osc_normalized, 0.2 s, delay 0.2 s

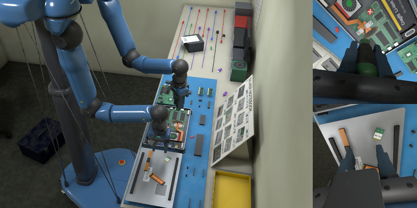R 434 -248 110, 0 0 -100, 100 -1 0, 44. L 483 -3 177, 0 0 -100, -64 77 0, 30. Base. Camera 618 -1194 1259, -15 73 -67, 98 19 -1

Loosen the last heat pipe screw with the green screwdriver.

[0.000, 0.000, 0.000, 0.000, 0.000, 0.000, 0.07, 0.031, -0.008, 0.002, 0.000, 0.002, -0.706, 0.57, 0.000, 0.000, 0.000]
